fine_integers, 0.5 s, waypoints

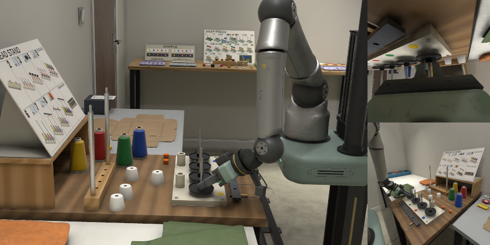R 387 295 849, 70 -37 -62, 47 88 0, 16. Camera 442 1478 1353, 1 -96 -27, -100 -1 2
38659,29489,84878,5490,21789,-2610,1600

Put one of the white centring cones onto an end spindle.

37839,29961,85672,5413,21825,-2590,3001
